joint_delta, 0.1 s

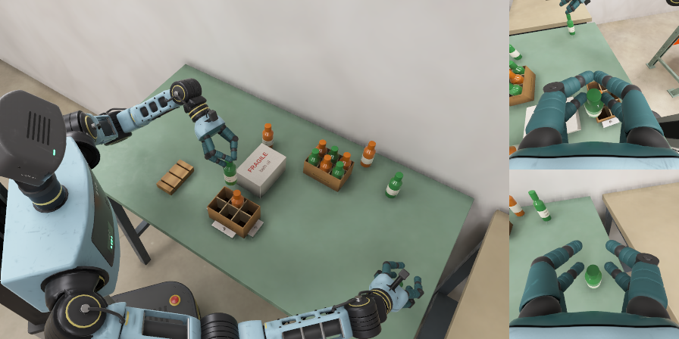R joints 57 18 -16 40 -120 46 -134, 784 -262 144, 78 38 -50, 43 -90 0, 31, tips 19 -24 131, 19 24 131, -19 24 131, -19 -24 131. L joints 8 41 6 126 -90 78 -125, 445 162 227, 33 -80 -51, -92 -38 -1, 0, tips 19 6 131, 19 -7 131, -19 -18 131, -19 17 131. Torso joints 743. Base. Camera 342 -533 1141, 14 57 -81, 96 -27 -2

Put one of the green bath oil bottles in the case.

R501499498498497497502499i500500500m500500500r500500500 L461487487503529510429500t500498499i500504498m500506498r500494498 B500500500
